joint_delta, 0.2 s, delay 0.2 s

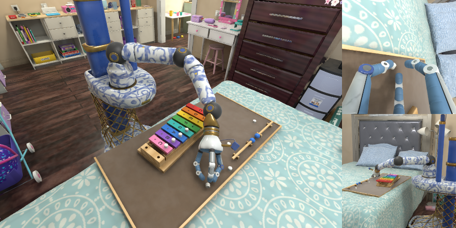R joints -44 87 -68 75 26 23 125, 744 -65 52, 53 -65 -54, -50 -76 42, 29, tips 0 -23 147, 20 12 146, -19 11 146. Torso joints 417. Base. Camera 872 -377 597, -56 53 -64, 68 74 1

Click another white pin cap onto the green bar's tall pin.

R516505503485500494496500t500501500i500500500m500500500 B500500500
